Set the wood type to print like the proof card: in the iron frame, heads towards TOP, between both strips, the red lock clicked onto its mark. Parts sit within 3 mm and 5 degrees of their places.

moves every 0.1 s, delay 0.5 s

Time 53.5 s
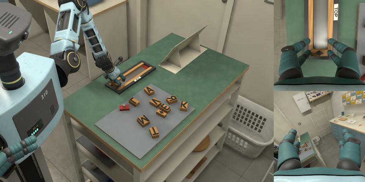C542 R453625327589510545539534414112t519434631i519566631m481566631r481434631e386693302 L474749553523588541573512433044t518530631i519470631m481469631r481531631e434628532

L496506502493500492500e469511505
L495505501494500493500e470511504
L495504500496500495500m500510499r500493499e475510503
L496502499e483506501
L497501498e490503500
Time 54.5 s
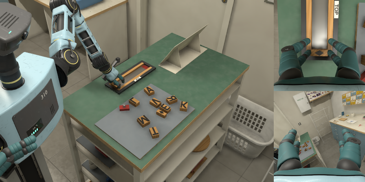C542 R453625327589510545539534414112t519434631i519566631m481566631r481434631e386693302 L473752553531589534574500433044t518530631i519470631m481469631r481531631e424634535

L499500500t500518500i500482501m500489501r500512501
Li500483500m500486500r500515500e496502500
L499500500m500483500r500517500
Lm500485499r500514499
Lm500489499r500507499
Lm500497500r500501500
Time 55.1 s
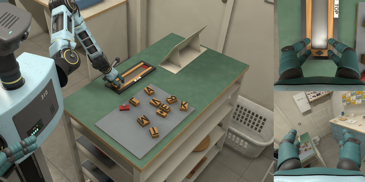C542 R453625327589510545539534414112t519434631i519566631m481566631r481434631e386693302 L472752552531589534574500433046t518531631i519469631m481469631r481531631e423634535

Lm500501500
Le496501500
L500497500r500499500
L500493500
L500484500
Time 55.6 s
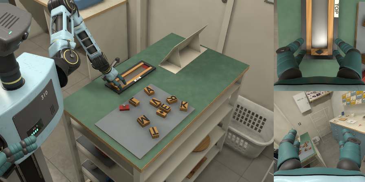C542 R453625327589510545539534414112t519434631i519566631m481566631r481434631e386693302 L472752552531589534574500433079t518548631i519452631m481451631r481549631e422635535

L501475500
L505469498
L513467495500501500500
L528474490500502500500
L543483485500503500500
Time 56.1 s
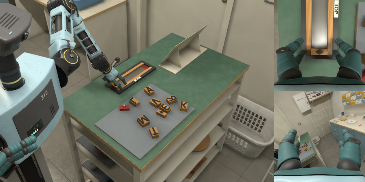C542 R453625327589510545539534414112t519434631i519566631m481566631r481434631e386693302 L472751552531589534574500433079t518548631i519452631m481451631r481548631e421634534

L559492478500505500500
L570497471500506499500
L573499463500506499500
L569500455500506499500
L559499447500507499500
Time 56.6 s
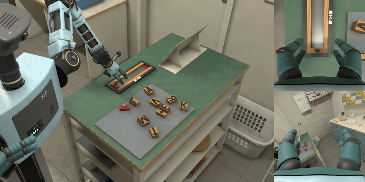C542 R453625326589510544539534414112t519434631i519566631m481566631r481434631e386693302 L476741551531589534574500432079t518548631i519452631m481451631r481548631e423625529

L547499439500507499500e533526507
L534499431500507499500e531527506
L521500424500507499500e528531507
L508501418500507499500
L498503416499507498500
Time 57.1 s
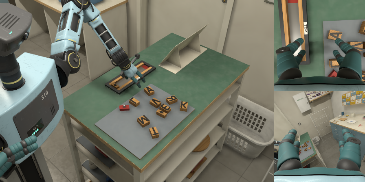C542 R453625327589510544539534414112t519434631i519566631m481566631r481434631e386693302 L501739540533589532569501428079t518548631i519452631m481451631r481548631e439628531

L491506421499506498500
L488508431499505499500
L489509447500504499500
L492509463
L495508479
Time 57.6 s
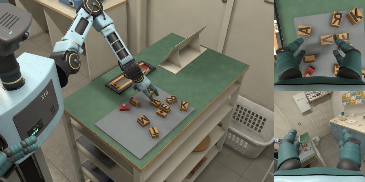C542 R453625326589510545539534414112t519434631i519566631m481566631r481434631e386693302 L514739514536589529562501422080t518548631i519452631m481452631r481548631e451639534

L497505489
hold
L498501499
hold
hold
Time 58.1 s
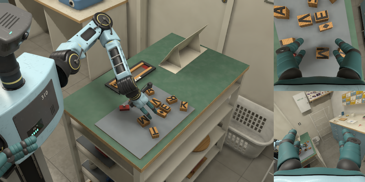C542 R453625326589510545539534414112t519434631i519566631m481566631r481434631e386693302 L511742488539588527557500418080t518548631i519452631m481452631r481548631e460659535

L499503500t500488500i500513500m500512500r500489500
L499507500
L499516500500501500500t500489500i500512500m500512500r500489500
L500522500m500511500r500489500
L500522500t500495500i500505500m500505500r500495500
L500518500t500495500i500505500m500505500r500495500
